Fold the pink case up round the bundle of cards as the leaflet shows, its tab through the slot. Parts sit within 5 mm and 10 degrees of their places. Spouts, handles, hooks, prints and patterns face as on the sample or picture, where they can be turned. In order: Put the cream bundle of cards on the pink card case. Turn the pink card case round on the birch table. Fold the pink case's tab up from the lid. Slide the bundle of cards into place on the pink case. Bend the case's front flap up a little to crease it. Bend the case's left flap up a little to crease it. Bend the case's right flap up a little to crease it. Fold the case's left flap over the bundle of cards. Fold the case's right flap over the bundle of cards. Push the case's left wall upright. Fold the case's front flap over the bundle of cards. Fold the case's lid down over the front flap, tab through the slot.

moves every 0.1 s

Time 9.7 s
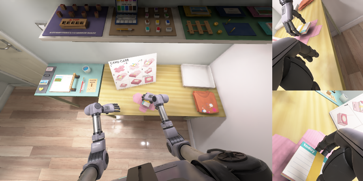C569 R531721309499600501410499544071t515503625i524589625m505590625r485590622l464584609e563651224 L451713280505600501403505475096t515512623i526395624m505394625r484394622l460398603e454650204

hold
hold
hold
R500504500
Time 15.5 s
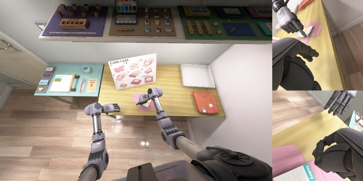C569 R518719302495600499402495482000t533578594i526608624m505540564r489538559l473536555e553648234 L448712278505600501403505475096t524508625i526392623m505392625r484393622l460398603e450650202

Lt559431479i503471482m500471491r498479491l499493496
Lt538411459i504469476m500462482r497474486l497486489
Lt499419455m500470481r497473481l497485487
Ll497486486
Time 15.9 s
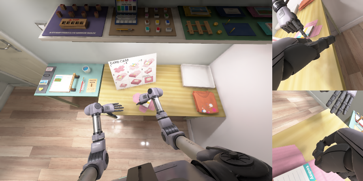C569 R518719302495600499402495482000t532578594i526606624m505540564r489538558l473536555e553648234 L448712278505600501403505475040t573410582i530360601m505351607r481363605l457386594e450650201

Lt484480489i500497496r499494495l499494494
Lt492496500i500500501m500506506r500502502l499496496
Lt493506509i499509509m500553523r503525516l501506505
Lt487513515i498516513m500600502r507578511l509542515
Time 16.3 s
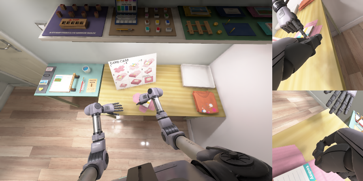C569 R518719302495600499402495482000t532578594i526606624m505540564r489538558l473536555e553648234 L448712278505600501403505475016t558403582i529364606m505379624r482374613l457386594e450650202

Lt479518515i498520515m500598459r508599472l516577494
Lt478516510i498521512m500559442r505572444l514572461
Lt486509504i498515508r501528448l507539450
Lt494505502i499509504m500502486r500503477
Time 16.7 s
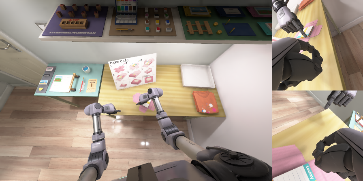C569 R518719302495600499402495482000t532578594i526606624m505540564r489538558l473536555e553648234 L448712278505600501403505475000t535420594i527388621m505461570r489463565l473465560e450650202

Lt497502500m500500493r500500494
Lm500499495r500499495l500499497
Lm500499496 B501493500
B503480500
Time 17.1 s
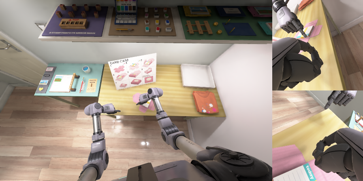C569 R518719302494600499402494482000t532578594i526606624m505540564r489538558l473536555e553648235 L448712278505600501403505475000t533422594i526390621m505460564r489463559l473464555e450650202

R503500501 B505465501
B507453501
B508445501
B508441501
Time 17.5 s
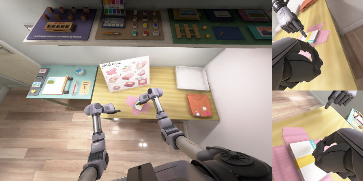C568 R518725308495600499402495482000t532578594i526606624m505540564r489538558l473536555e550654240 L448718284505600502403505475000t533422594i526390621m505460564r489462558l473464555e447655207

B508441501
B508444501
B507452501
B506462501
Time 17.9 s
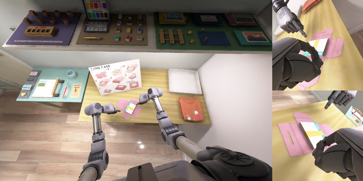C568 R515721308495600499402495481000t532578594i526606624m505540564r489538558l473536555e548650240 L445714284505600502403505475000t533422594i526390621m505460564r489462558l473464555e445652207

B504475501
B501489500
hold
hold
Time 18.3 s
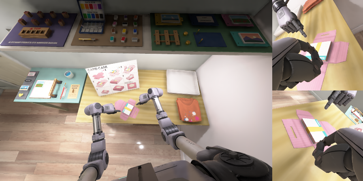C568 R517719309495600499402494482000t532578594i526606624m505540564r489538558l473536555e553648242 L448712285505600501403505475000t533422594i526390621m505460564r489462558l473464555e450650209

hold
hold
hold
hold
R496513500501500497500 L498516499500500501500
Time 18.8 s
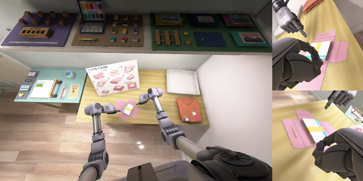C568 R518719309495600499402495482000t532578594i526606624m505540564r489538558l473536555e553648242 L448712285505600501403505475000t533422594i526390621m505460564r489462558l473464555e450650209

R492524500501500495500 L497531498499500503500
R492523500500500496500 L496532498499500504500
R497517501 L498526499500500503500
R497509501 L500520500500499502500
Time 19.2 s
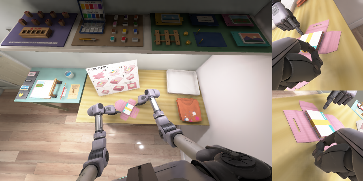C568 R515728309500600499402500482000t532578594i526607624m505540564r489538558l473536555e549647246 L447725284501600500403501475000t533422594i526390621m505460564r489462558l473464555e450649212

R494505501501502500500 L501516499
R491504503501504499500i500503498 L502509496
R489504504501505498500i500503497 L505503491
R489504505501505498500 L509503485
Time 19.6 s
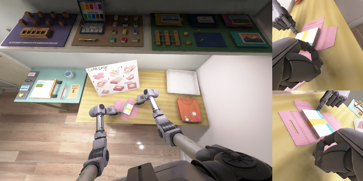C568 R512728311499600500401498485000t532578594i526610623m505540564r489538558l473536555e548646247 L448729283501600501403501474000t533422594i527389621m505460564r489462558l473464555e451650212

R489504503500504498500i500502497 L511503480
R487504502500504498500i500501497 L512503479i500501500
R486503501501504498500 L514503480
R485503501501503499500i500497499 L514503482
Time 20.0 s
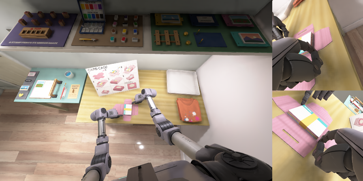C568 R507729313499600500400499491000t532578594i527612618m505540564r489538558l473536555e544645248 L452729276501600501403501474000t533422594i527389621m505460564r489462558l473464555e455651204

R486503501500503499500i500498500 L514503483
R489503501500502501500 L516502485i500502501
R493502500500501502500 L516502487
R499495499500501500500i500497502 L515503490i500502502
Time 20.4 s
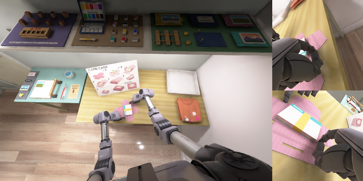C568 R502729314496600499400496493000t532578594i527612618m505540564r489538558l473536555e542644250 L458729271501600501403501474000t533422594i527389621m505460564r489462558l473464555e460651199

R505487498501501497500i500497502 L510501494
R519488489501498497500i500497503 L504495495i500503501
R533493479500496499500 L497490498
R540497471499495500500i500498502 L482490509500499501500i500501500
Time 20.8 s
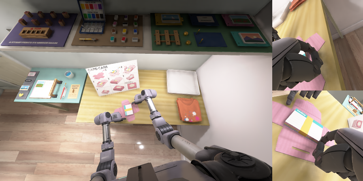C568 R509725309499600500400499491000t532578594i526609621m505540564r489538558l473536555e546647242 L460727269500600500403500474000t533422594i526392622m505460564r489462558l473464555e463651197

R535498467500494500500i500501501 L466493523500497501500i500498499
R517500462500494500500i500502500 L459495531500496500500
R502502458499494500500 L464497534500496500500
R490503463499494500500 L481499538500497500500
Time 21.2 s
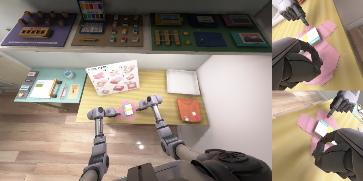C568 R517725293499600500402499483000t532578594i526610621m505540564r489538558l473536555e551650227 L445724281500600500405500469000t533422594i526390621m505460564r489462558l473464555e450650207

R488503472500495500500 L498501543500496500500
R492501485500497500500 L510502541500496500500
R497501494 L513502531500496501500
L509501516
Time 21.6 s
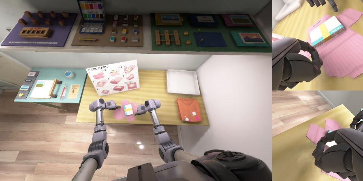C568 R514725286499600500402499478000t532578594i526610621m505540564r489538558l473536555e548650221 L447725297500600499407500464000t533422594i526390621m505460564r489462558l473464555e450647223

L503500505
hold
hold
hold
hold
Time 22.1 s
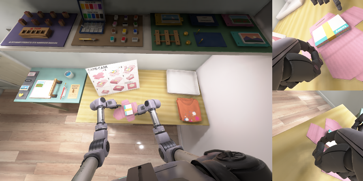C568 R514725286499600500402499478000t532578594i526610621m505540564r489538558l473536555e548650221 L448725299500600500407500464000t533422594i526390621m505460564r489462558l473464555e451646224

hold
L501501500
hold
hold
hold
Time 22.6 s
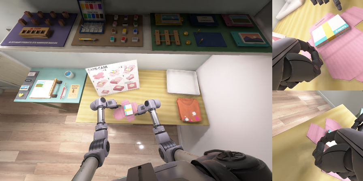C568 R514725286499600500402499478000t532578594i526610621m505540564r489538558l473536555e548650221 L448725299500600500407500464000t533422594i526390621m505460564r489462558l473464555e451646224

R500501504500500499500 L498501502
R500503508 L498504503500499500500
R499507507500500499500 L498508503
R500511503 L500512500
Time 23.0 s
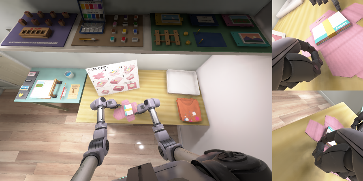C568 R514728288500600500402500478000t532578594i526610621m505540564r489538558l473536555e547650224 L447728299500600500407500463000t533422594i526390621m505460564r489462558l473464555e450646226

R501509504 L500508495500501500500
R502503508 L499504491500503500500
R504502512 L497503485500505500500
R506502516 L494502480500506501500
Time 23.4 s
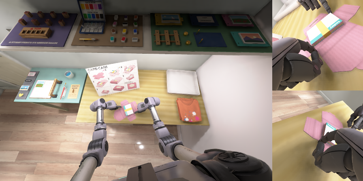C568 R515729292499600499403499478000t532578594i527613620m505540564r489538558l473536555e548650228 L446729296501600501406501467000t533422594i527388620m505460564r489462558l473464555e449646225

R505501518i500496502 L495502479500506501500i500503502
R503501519i499495502 L499503478499506501500i500503502
R500501519i499495502 L501503478499505501500i500503501
R499502519i500495502 L503503476i500501500
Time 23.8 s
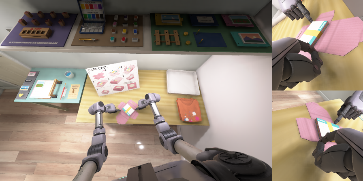C568 R516729300499600499403499477000t532578594i527611621m505540564r489538558l473536555e550649236 L445728288501600501404501473000t533422594i526390622m505460564r489462558l473464555e448648218

R496502519 L506504474
R494502518 L508504475i500501500
R492502516501503498500 L510503477
R491503514501504498500 L511503479i500502501
